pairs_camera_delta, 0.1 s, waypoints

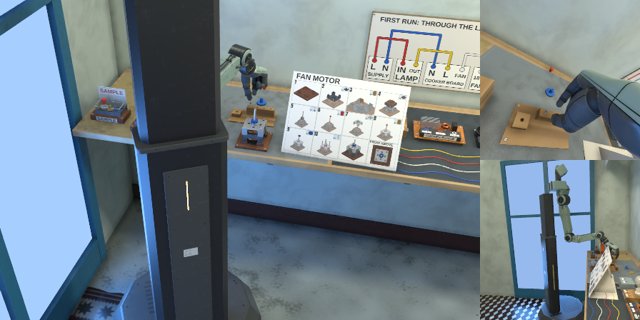R 49 -265 2222, 2 79 61, 51 -54 67, 8, tips 19 37 148, 21 76 150, 8 53 90, -13 48 80. Base. Camera 1183, 1 -81 -58

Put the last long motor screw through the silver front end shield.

position x=-4 y=+17 z=+27 rotation rx=+0.5 ry=+1.8 rz=+0.8 grip=+1 thumb thumb_x=+0 thumb_y=+0 thumb_z=+0 index index_x=+0 index_y=-1 index_z=+0 middle middle_x=+1 middle_y=-1 middle_z=-1 ring ring_x=+0 ring_y=+0 ring_z=+0 | base forward=+0 left=+0 turn_left=+0.0
